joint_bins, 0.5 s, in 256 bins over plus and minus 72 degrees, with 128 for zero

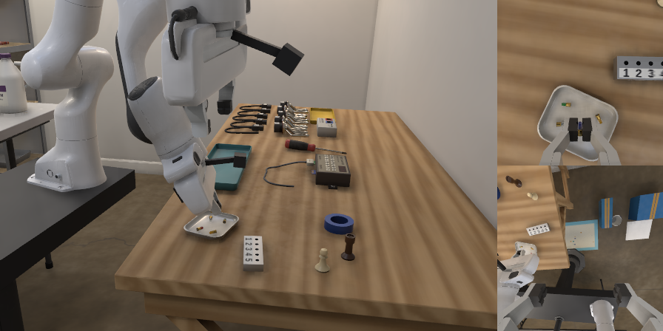R joints 13 9 1 101 3 66 -168, 663 -206 319, 6 6 -100, 1 -100 -6, 80. L joints 22 23 5 127 -72 23 -72, 569 88 51, 48 13 -87, 27 -96 0, 5. Camera 832 -712 443, -22 91 -34, 97 25 3

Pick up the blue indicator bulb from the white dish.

128 128 128 128 128 128 128 127 123 128 133 128 143 128 114 14
